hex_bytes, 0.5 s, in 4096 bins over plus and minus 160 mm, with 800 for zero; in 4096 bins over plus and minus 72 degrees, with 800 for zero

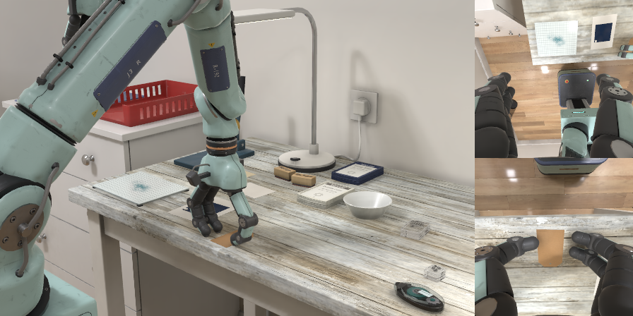R -40 531 1222, -1 100 0, -65 -1 76, 54, tips 0 -37 162, 15 39 164, -15 39 164. L -330 226 1494, 0 100 0, 71 0 -71, 152, tips 0 92 177, 15 -91 178, -15 -91 178. Camera 538, -1 29 96, 100 3 0

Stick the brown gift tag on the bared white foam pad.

8267C98037F47F67D5A8C8008008008007E97F38007EE7F3801801800800800800000800800800800800800800800800
